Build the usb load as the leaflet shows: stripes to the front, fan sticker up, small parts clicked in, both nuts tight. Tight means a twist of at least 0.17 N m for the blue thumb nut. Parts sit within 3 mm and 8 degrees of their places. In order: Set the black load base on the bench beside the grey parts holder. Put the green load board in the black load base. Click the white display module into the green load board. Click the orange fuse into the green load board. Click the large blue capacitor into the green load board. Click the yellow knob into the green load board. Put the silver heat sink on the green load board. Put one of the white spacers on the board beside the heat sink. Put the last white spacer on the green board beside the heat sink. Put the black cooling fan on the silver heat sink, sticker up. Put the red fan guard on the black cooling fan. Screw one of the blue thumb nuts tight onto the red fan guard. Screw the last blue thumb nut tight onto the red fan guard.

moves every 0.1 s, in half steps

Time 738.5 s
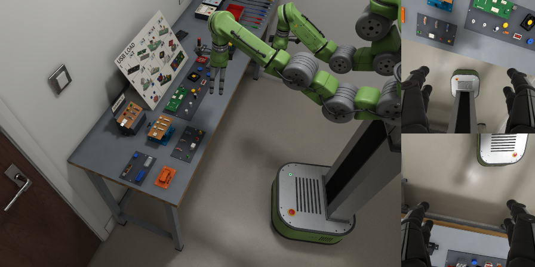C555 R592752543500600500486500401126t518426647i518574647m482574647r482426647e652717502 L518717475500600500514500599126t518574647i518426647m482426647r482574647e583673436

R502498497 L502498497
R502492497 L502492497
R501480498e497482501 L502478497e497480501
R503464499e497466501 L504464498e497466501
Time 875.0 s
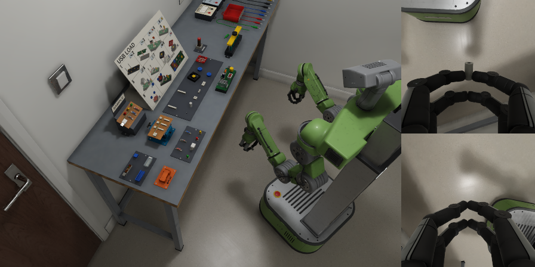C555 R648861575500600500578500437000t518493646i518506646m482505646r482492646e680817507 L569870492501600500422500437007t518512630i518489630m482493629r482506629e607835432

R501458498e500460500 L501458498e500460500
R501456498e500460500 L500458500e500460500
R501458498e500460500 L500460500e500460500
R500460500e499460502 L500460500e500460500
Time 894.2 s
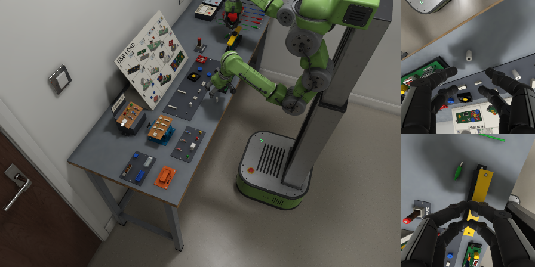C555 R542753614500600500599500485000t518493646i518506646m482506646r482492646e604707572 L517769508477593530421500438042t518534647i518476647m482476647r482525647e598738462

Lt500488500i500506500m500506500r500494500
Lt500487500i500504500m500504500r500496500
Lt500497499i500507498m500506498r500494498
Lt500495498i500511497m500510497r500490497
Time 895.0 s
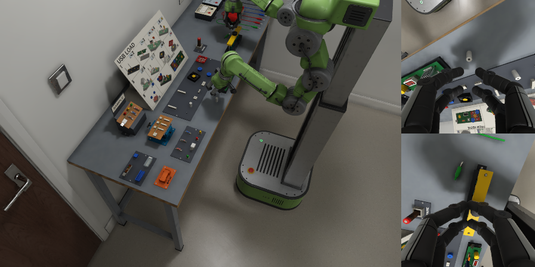C555 R543753614500600500599500485000t518493646i518506646m482506646r482492646e604707572 L518769508477593529421500438018t518519646i518485646m482485645r482515646e599738462

L501502498t500500501
L503510499
L503522499
L503536499
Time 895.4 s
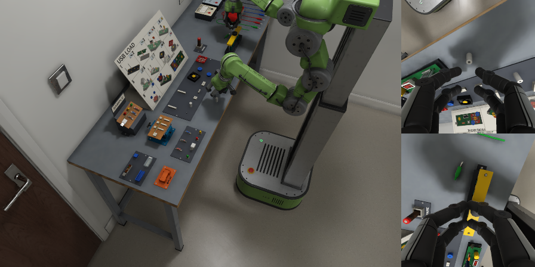C555 R543753614500600500599500485000t518493646i518506646m482506646r482492646e604707572 L518772508477593529421500438022t518519647i518481647m482481647r482519647e599738461

L501542498
L501534498
L501524498
hold
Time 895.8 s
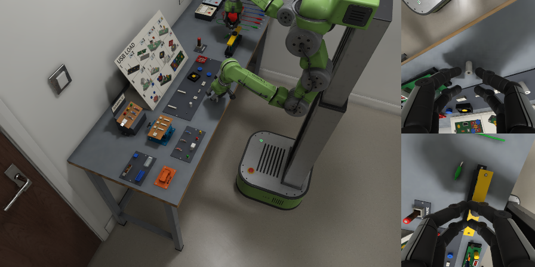C555 R543753614500600500599500485000t518493646i518506646m482506646r482492646e604707572 L517779508477593529421500438022t518519647i518481647m482481647r482519647e601739461

hold
Lt500499500i500501500m500501500r500499500
Lt500494500i500505500m500506500r500495500
hold
Lt500494500i500505500m500506500r500494500
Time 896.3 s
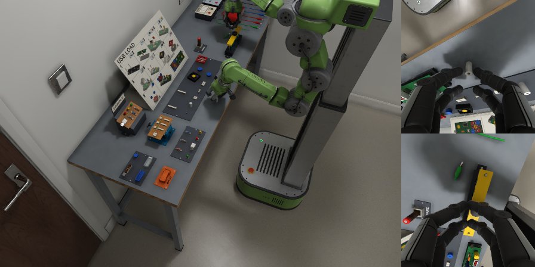C555 R543753614500600500599500485000t518493646i518506646m482506646r482492646e604707572 L517779508477593529421500438014t518514647i518484647m482485647r482516647e601739461

Lt500494500i500505500m500506500r500494500
Lt500495500i500505500m500506500r500494500
Lt500500499i500501500m500506500r500494500
Lm500506499r500494499
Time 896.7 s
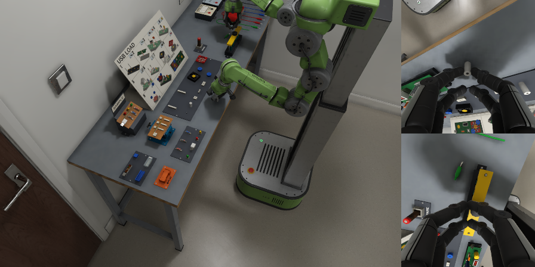C555 R543753614500600500599500485000t518493646i518506646m482506646r482492646e604707572 L517778508477593529421500438009t518511647i518486648m482491647r482509647e601739461

Lt500497499i500504499m500502499r500498499
Lt500492498i500509497m500506497r500495497
Lt500490497i500513495m500510495r500491495
hold
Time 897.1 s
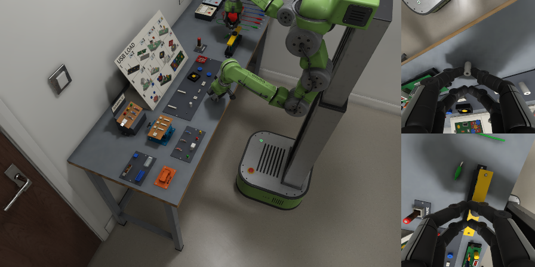C555 R543753614500600500599500485000t518493646i518506646m482506646r482492646e604707572 L517779508477593529421500438007t518510647i518487647m482494646r482506646e601739461

Lm500508496
Lr500492497
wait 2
L501490498
L501474498
L503452502
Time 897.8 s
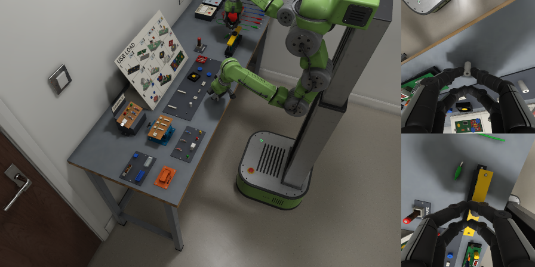C555 R543753614500600500599500485000t518493646i518506646m482506646r482492646e604707572 L517776508477593530421500438006t518510647i518487647m482494646r482506646e601738461

L509436508
L514438515500510500500
L517454522500526500500
L520470526500536500500
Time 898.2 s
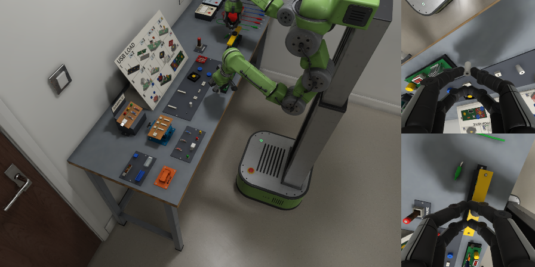C555 R543753614500600500599500485000t518493646i518506646m482506646r482492646e604707572 L520765511479593531417500444006t518510647i518487647m482494646r482506646e597737462

L523476532500540500500
L526480534500540500500
L527480537501540498500
L528482535501540498500
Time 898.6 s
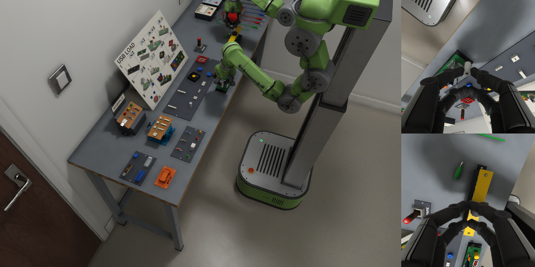C555 R543753614500600500599500485000t518493646i518506646m482506646r482492646e604707572 L525761518489593535405500470006t518510647i518487647m482494646r482506646e594736463

L527480537500540500500
L526482534500536500500
L522484529500532500500
L515490518501522498500
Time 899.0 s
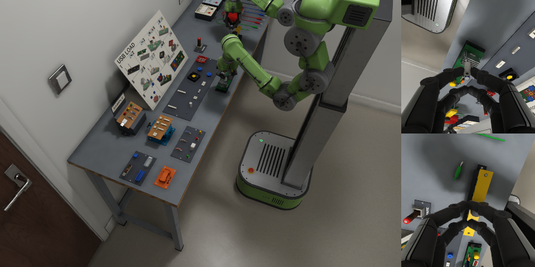C555 R543753614500600500599500485000t518493646i518506646m482506646r482492646e604707572 L530757525498593537400500495006t518510647i518487647m482494646r482506646e589734465

L508496507
hold
L503498499502500501500
hold
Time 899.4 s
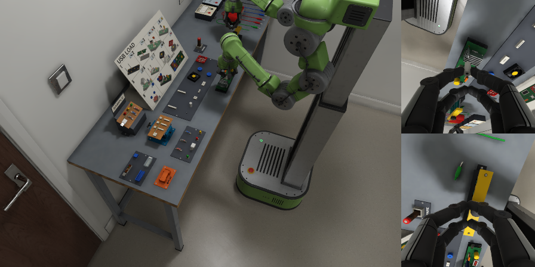C555 R543753614500600500599500485000t518493646i518506646m482506646r482492646e604707572 L531757526500593537400500499006t518510647i518487647m482494646r482506646e589734466

hold
L501500498500502500500
L499502497499508497500
L499504497499514497500
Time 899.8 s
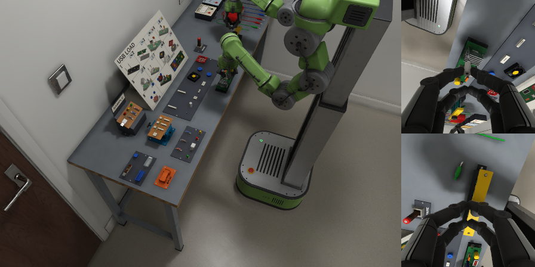C555 R543753614500600500599500485000t518493646i518506646m482506646r482492646e604707572 L531757526501593537400501502006t518510647i518487647m482494646r482506646e588733466

L499510497499514497500
L499514497499512497500
L501516498
L501514498
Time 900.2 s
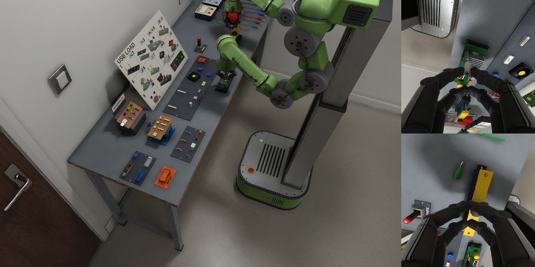C555 R543753614500600500599500485000t518493646i518506646m482506646r482492646e604707572 L531760526506593537401503510006t518510647i518487647m482494646r482506646e587733467

L503514499
L503512499
hold
hold
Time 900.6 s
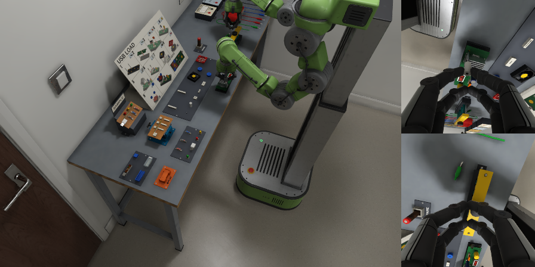C555 R543753614500600500599500485000t518493646i518506646m482506646r482492646e604707572 L531762526506593537401503510006t518510647i518487647m482494646r482506646e588734466

hold
L501510498
L501524498
L501540498
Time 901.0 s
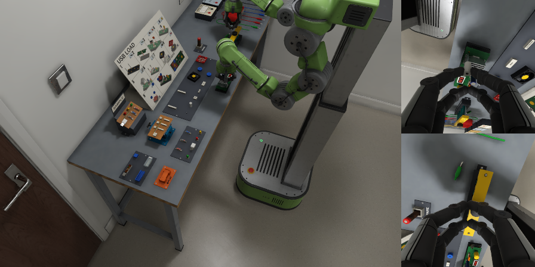C555 R543753614500600500599500485000t518493646i518506646m482506646r482492646e604707572 L531764526506593537401503510006t518510647i518487647m482494646r482506646e588735466

L501548498
L501542498
L501530498t500495498i500510496m500506497r500494497
L501516498t500498499i500503499m500502499r500498499
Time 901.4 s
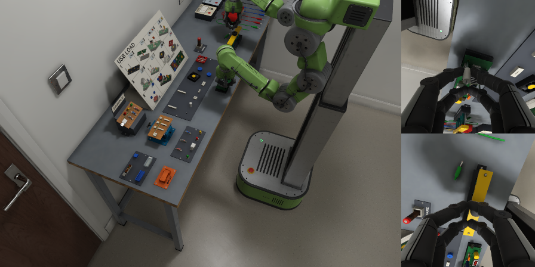C555 R543753614500600500599500485000t518493646i518506646m482506646r482492646e604707572 L531772526506593537401503510006t518509647i518487647m482494646r482506646e590737465

Lt500501500i500499500m500499500r500501500
Lt500503501i500496501m500499500r500501500
Lt500504501i500496501m500498500r500502500
Lt500505500i500495500m500494500r500506500
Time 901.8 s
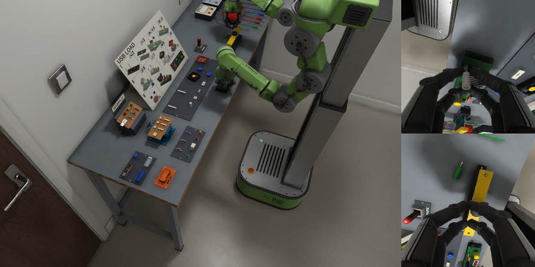C555 R542753614500600500599500485000t518493646i518506646m482506646r482492646e604707572 L531773526506593537401503510008t518510647i518487647m482493646r482508646e590737465

Lt500505500i500497500m500493501r500507501
Li500499500m500493501
hold
Lm500498500r500502500
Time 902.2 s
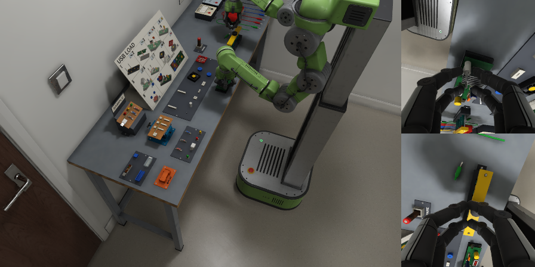C555 R543753614500600500599500485000t518493646i518506646m482506646r482492646e604707572 L531773526506593537401503510016t518516647i518484647m482485647r482514647e590737465

L503496499
L503484499
L501466498
L498440499
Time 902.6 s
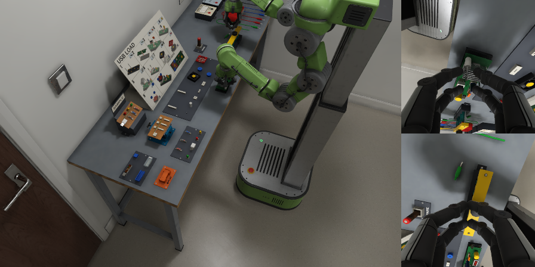C555 R543753614500600500599500485000t518493646i518506646m482506646r482492646e604707572 L531769526506593537401503510016t518516647i518484647m482485647r482516647e590736465

L492424502t500502500i500498500m500497500r500502500
L469438505500498500500t500503500i500497500m500496500r500503500
L446466510500494500500t500503500r500503500
L419492515500492500500
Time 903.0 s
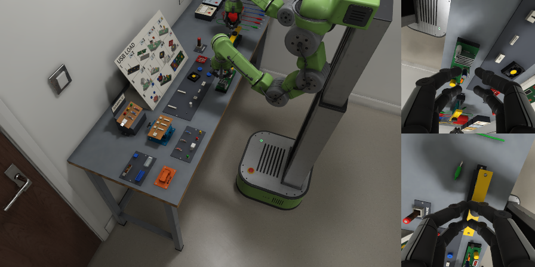C555 R543753614500600500599500485000t518493646i518506646m482506646r482492646e604708572 L523758528505593537400503507021t518519647i518481647m482481647r482518647e582733470

L401508519501490503500
L390516517501488503500
L394516510501488503500
L409516486501488503500
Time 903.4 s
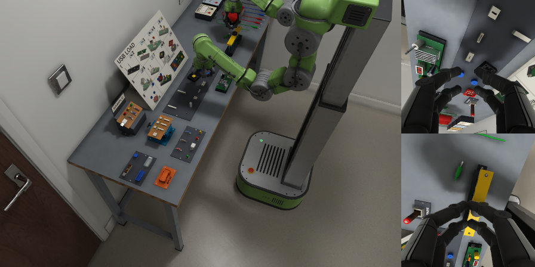C555 R542753614500600500599500485000t518493646i518506646m482506646r482492646e604708572 L501761531502593537400502500022t518519647i518481647m482481647r482519647e567732476

L427518455501486503500
L451518421501486503500
L471518399500488504500
L482516392500488504500
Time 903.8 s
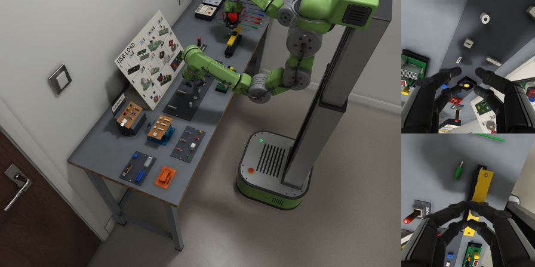C555 R542753614500600500599500485000t518493646i518506646m482506646r482492646e605707572 L492765517498593538400501492022t518519647i518481647m482481647r482519647e563732473

L485516399499490502500
L488512421499492502500
L493510449499494502500
L497504477
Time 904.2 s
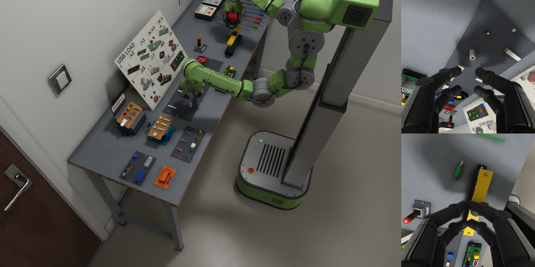C555 R542753614500600500599500485000t518493646i518506646m482506646r482492646e605707572 L489768500494593538401500486022t518519647i518481647m482481647r482519647e565733469

hold
L503498499498500499500
hold
hold
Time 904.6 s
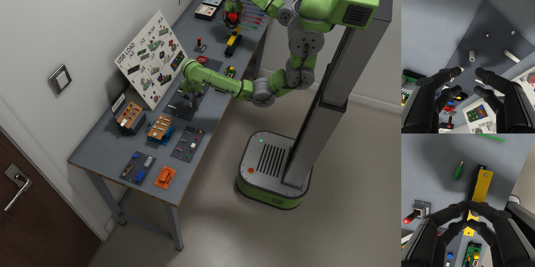C555 R543753614500600500599500485000t518493646i518506646m482506646r482492646e605707572 L489768500495593537401500486022t518519647i518481647m482481647r482519647e565733469

L497510498
L494520499
L492534498
L495542497
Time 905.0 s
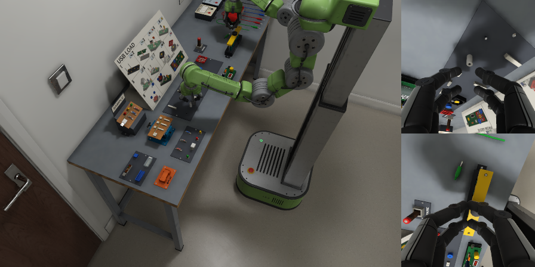C555 R542753614500600500599500485000t518493646i518506646m482506646r482492646e605707572 L487773500495593537401500486022t518519647i518481647m482481647r482519647e565733469

L499538497
L501524498
L503510499
hold
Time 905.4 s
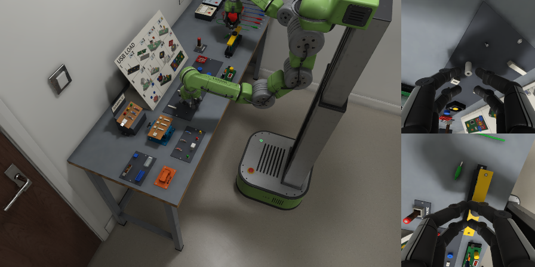C555 R543753614500600500599500485000t518493646i518506646m482506646r482492646e605707572 L487777499495593537401500486022t518519647i518481647m482481647r482519647e566735468

hold
Lt500497500i500504500m500503500r500497500
Lt500494500i500506499m500505500r500495500
Li500506499m500505500r500495500
Lt500494500i500506500m500505500r500495500
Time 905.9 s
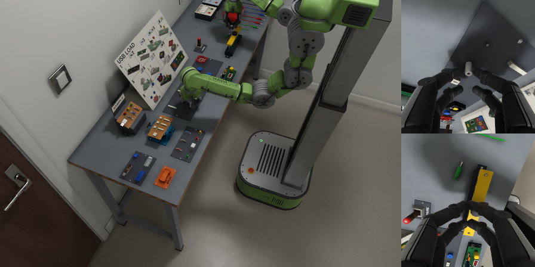C555 R542753614500600500599500485000t518493646i518506646m482506646r482492646e605707572 L487777499495593537401500486012t518514647i518486647m482485647r482515647e566735468

Lt500494500i500505500m500505500r500495500
Lt500497500i500505500m500505500r500495500
Lt500500499i500500499m500506500r500495500
Lm500506500r500495500
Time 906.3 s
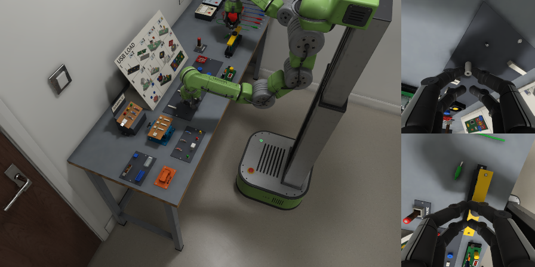C555 R543753614500600500599500485000t518493646i518506646m482506646r482492646e605707572 L487777499495593537401500486009t518512648i518487647m482490647r482509647e566735468

Lm500506500r500495500
Lt500495499i500507498m500504498r500496498
Lt500491497i500512496m500508495r500492495
Li500513496m500508495r500491495
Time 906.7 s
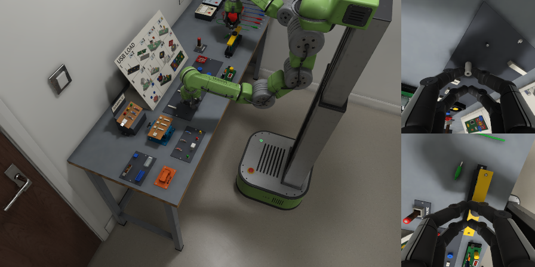C555 R542753614500600500599500485000t518493646i518506646m482506646r482492646e605707572 L487777499495593537401500486007t518511647i518488647m482494646r482506646e566735468

Lt500492497
hold
hold
L500484500
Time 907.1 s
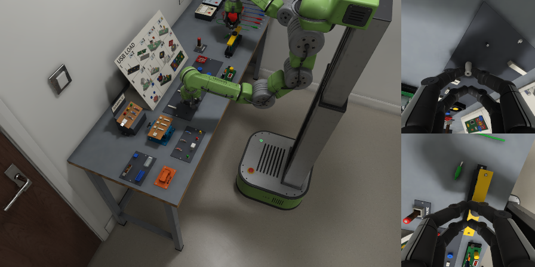C555 R543753614500600500599500485000t518493646i518506646m482506646r482492646e605707572 L487777499495593537401500486006t518511647i518489647m482494646r482506646e566735468

L501466503
L503448518
L506444541500498500500
L509454572
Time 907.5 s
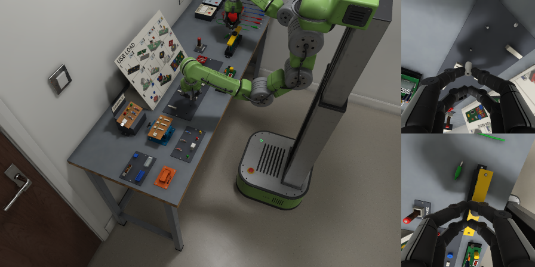C555 R542753614500600500599500485000t518493646i518506646m482506646r482492646e605707572 L487769503494593537401500485006t518511647i518489647m482494646r482506646e564733470

L511468597500496500500
L515478609
L521480607500496500500
L543480593502496501500
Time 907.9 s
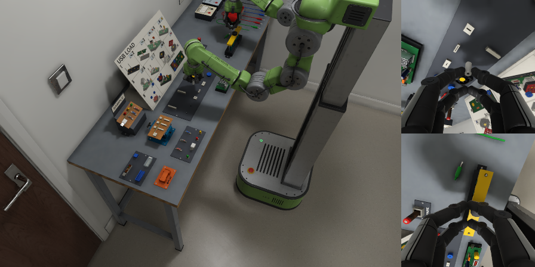C555 R542753614500600500599500485000t518493646i518506646m482506646r482492646e605707572 L491763527493593536402500482006t518511647i518489647m482494646r482506646e562732476

L572478575503496499500
L596478549503496499500
L606478529500496500500
L610482518500496500500
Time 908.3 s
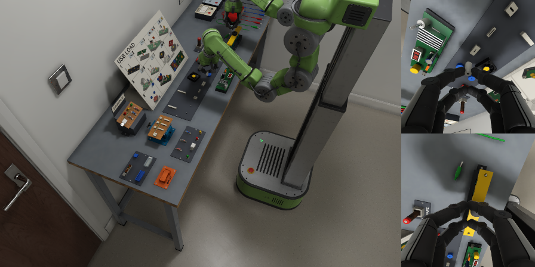C555 R543753614500600500599500485000t518493646i518506646m482506646r482492646e605707572 L510759536492593536402499479006t518511647i518489647m482494646r482506646e572734476

L602484516501496498500
L579488512
L552492507
L526496504
